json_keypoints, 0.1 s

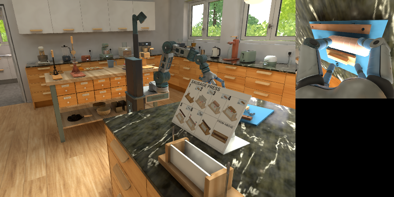R 222 -613 126, 19 -44 -88, 51 81 -30, 105, tips 0 -62 158, 62 0 158, 0 62 158, -62 0 157. Base. Camera -807 -1634 553, 41 86 -32, 90 -44 -3
{"arm": {"points": [199.0, -560.0, 230.9, 190.1, -663.7, 144.3, 253.5, -562.3, 107.0], "thumb": [0.0, -61.9, 157.8], "index": [62.2, 0.0, 157.7], "middle": [0.0, 62.4, 157.8], "ring": [-61.8, 0.0, 157.5]}, "base": [0.0, 0.0, 0.000]}

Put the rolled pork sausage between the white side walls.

{"arm": {"points": [200.5, -562.5, 230.1, 190.7, -665.1, 142.2, 254.0, -563.0, 105.6], "thumb": [0.0, -61.9, 157.4], "index": [62.6, 0.0, 157.7], "middle": [0.0, 62.8, 157.8], "ring": [-62.0, 0.0, 157.3]}}
